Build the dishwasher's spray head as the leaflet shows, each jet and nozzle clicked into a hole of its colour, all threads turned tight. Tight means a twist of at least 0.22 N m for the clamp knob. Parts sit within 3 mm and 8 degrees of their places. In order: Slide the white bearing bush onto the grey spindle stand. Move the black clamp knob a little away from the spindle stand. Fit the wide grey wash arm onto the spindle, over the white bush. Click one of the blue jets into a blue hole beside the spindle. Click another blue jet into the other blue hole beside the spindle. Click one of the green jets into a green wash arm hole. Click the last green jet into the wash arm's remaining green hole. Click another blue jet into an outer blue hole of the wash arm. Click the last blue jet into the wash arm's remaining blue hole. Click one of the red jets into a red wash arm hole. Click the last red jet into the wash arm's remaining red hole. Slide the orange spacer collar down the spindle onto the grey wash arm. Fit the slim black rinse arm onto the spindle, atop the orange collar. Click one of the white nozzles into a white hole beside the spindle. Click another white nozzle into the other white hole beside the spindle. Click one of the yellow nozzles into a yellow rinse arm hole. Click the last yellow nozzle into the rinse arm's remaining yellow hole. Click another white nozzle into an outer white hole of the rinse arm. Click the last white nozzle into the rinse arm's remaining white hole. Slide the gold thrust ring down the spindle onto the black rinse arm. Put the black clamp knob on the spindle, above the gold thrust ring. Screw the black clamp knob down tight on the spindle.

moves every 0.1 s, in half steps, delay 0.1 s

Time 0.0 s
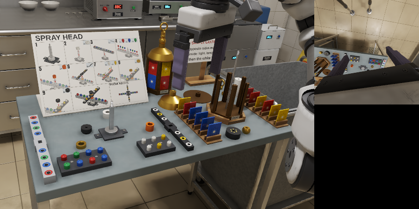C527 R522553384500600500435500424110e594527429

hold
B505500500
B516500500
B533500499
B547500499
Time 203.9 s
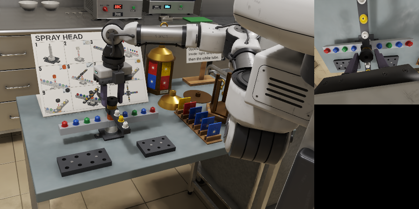C527 R472618474500600500575500566045e562555462

R500500498500384500500
R500500500500384500500
R500500502500384502500
R500500500500384502500
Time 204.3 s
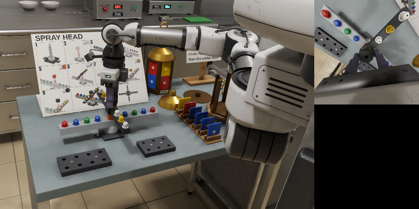C527 R472618474500600500493500600045e563559463

R500500500502384502500
R500500500502384500500
R500500500500384500500
R500500500500384500500
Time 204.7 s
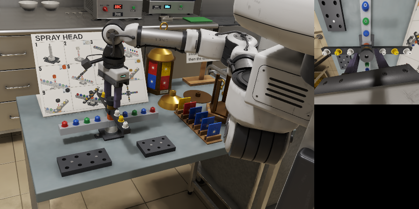C527 R472618474500600500422500563045e562562463

R500500500500384502500
R500500500500384502500
R500500500500384500500
R500500500500396500500
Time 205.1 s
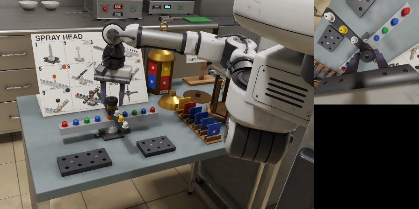C527 R472618474500600500400500496045e563564463

R500500500500414500500
R500500502500444500460
R500500502500474500460
R500500500500492500460
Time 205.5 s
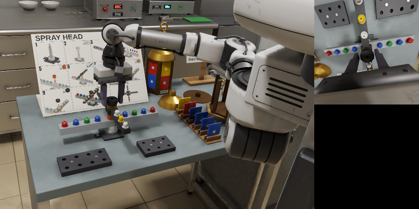C527 R472618474500600500416500446045e562565463

hold
hold
R502500502500502500490
R502500502500518500490
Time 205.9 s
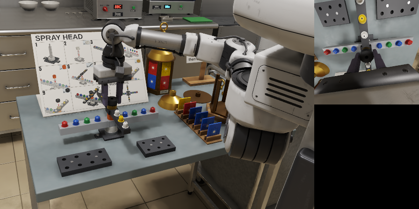C527 R472618474500600500417500445036e562565463

R502500502500550500490
R502500502500580498500
R502500502500602498500e502496500
R502500502500614498500
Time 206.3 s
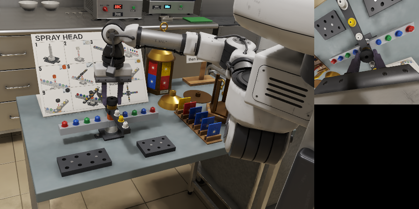C527 R472618474500600500402500480036e562564463

R502500502500618498500
R502500502500618498500
R502500500498620498500
R502500500498620498500
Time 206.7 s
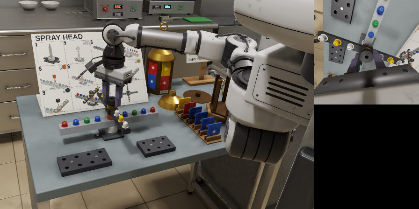C527 R472618474499600501418499558036e563563463

R502500500497618496500
R502500500497618496500e494490499
R502500500498618498500
R502500502498618498500
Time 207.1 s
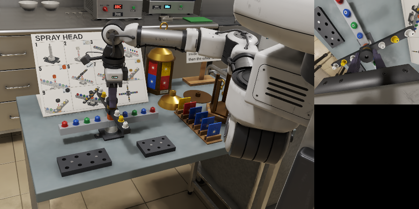C527 R472618474500600501498499600036e563559463

R502500502498618498500
R500500502498618498500
R500500502498616500500
R500500502498616500500e502490498
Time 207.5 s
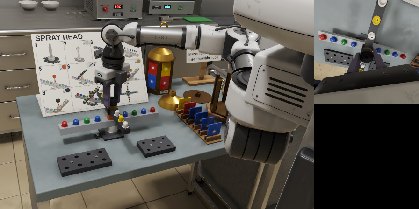C527 R472618474500600500565499576036e562557462

R500500502498618500500
R502500502498618500500
R502500502500618500500
R502500502500606500500
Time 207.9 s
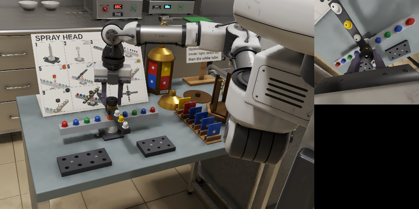C527 R472618474500600500600500494036e562552461

R502500502500586500500
R502500502500558498500
R502500502500530500500
hold
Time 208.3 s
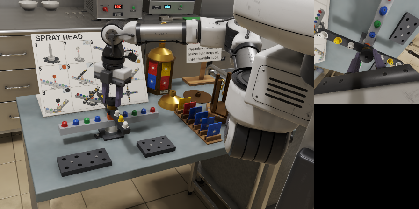C527 R472618474500600501588500453036e562550461

hold
R502500502498526498500e500504502
R502500502498544498500
R502500502500538500500
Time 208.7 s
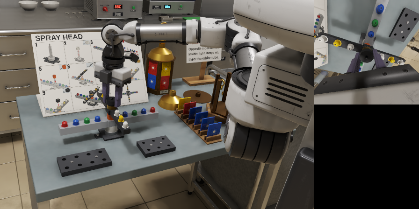C527 R472618474500600500581500441037e562550461

R502500500500518500500
hold
hold
R500500500500502498513
hold
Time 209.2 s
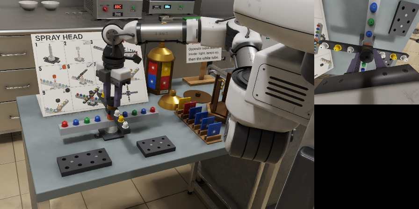C527 R472618474500600500576500435037e562550461

hold
R500500500500502500500
hold
hold
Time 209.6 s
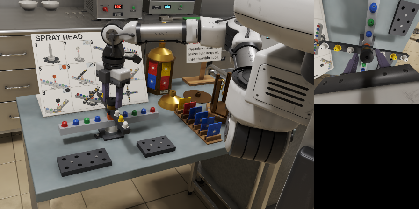C527 R472618474500600500576500435050e562549461

R500490500
R500474500
R503448495
R509424490
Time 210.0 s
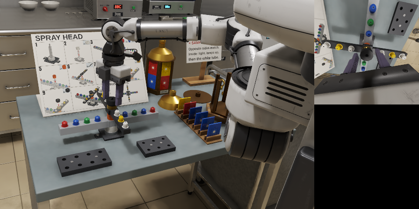C527 R472613474500600500576500435050e562547460

R520414476e522464484
R537426455e541488489
R544444450e545498490
R534460460
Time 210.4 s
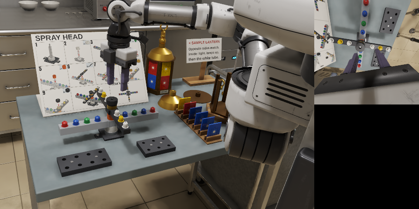C527 R478597467500600501576501435050e569543457

R520476476
hold
hold
R500500500
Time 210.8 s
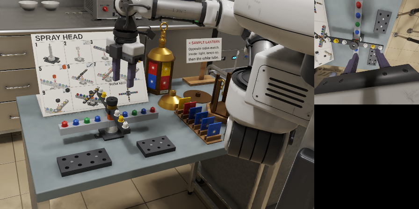C527 R481594464500600500576501434050e572541456

hold
hold
hold
hold
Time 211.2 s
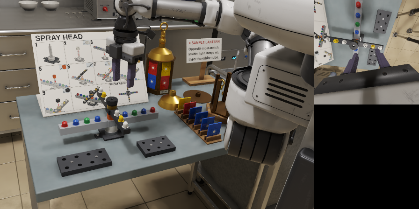C527 R481594464500600500576500435050e572541456

hold
hold
hold
hold
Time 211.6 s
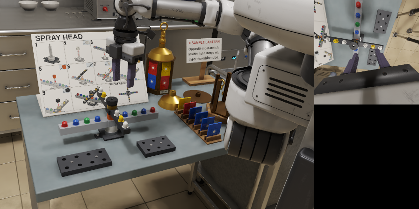C527 R481594464500600500576500435050e572541456

hold
hold
hold
hold
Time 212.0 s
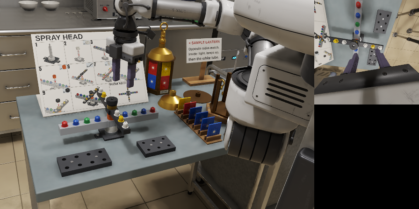C527 R481594464500600500576500435050e572541456

done
